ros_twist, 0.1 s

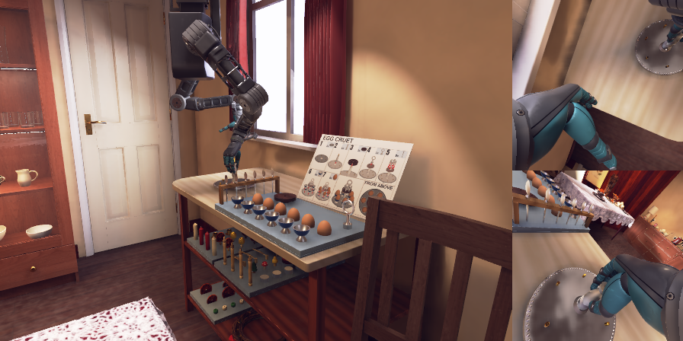R 165 -68 81, 0 0 -100, -54 -84 0, 16, tips 14 27 124, 24 59 125, 6 57 125, -10 40 61. L 143 242 203, -69 11 -71, -71 5 70, 96, tips 15 12 123, 21 -106 124, 4 -106 125, -13 -107 122. Base. Camera 163 -1738 436, 7 98 -21, 100 -7 -1

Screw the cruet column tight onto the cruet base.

right_twist: {linear: {x: -0.004, y: 0.006, z: 0.000}, angular: {x: -0.04, y: 0.03, z: -2.06}}
right_gripper: {position: 0.001}
right_thumb: {thumb_x: 0.000, thumb_y: 0.019, thumb_z: 0.000}
right_index: {index_x: 0.000, index_y: 0.000, index_z: 0.000}
right_middle: {middle_x: 0.003, middle_y: -0.020, middle_z: -0.010}
right_ring: {ring_x: 0.000, ring_y: 0.000, ring_z: -0.010}
left_twist: {linear: {x: 0.000, y: 0.000, z: 0.000}, angular: {x: 0.00, y: 0.00, z: 0.00}}
left_gripper: {position: 0.096}
left_thumb: {thumb_x: 0.000, thumb_y: 0.000, thumb_z: 0.000}
left_index: {index_x: 0.000, index_y: 0.000, index_z: 0.000}
left_middle: {middle_x: 0.000, middle_y: 0.000, middle_z: 0.000}
left_ring: {ring_x: 0.000, ring_y: 0.000, ring_z: 0.000}
cmd_vel: {linear: {x: 0.000, y: 0.000}, angular: {z: 0.00}}
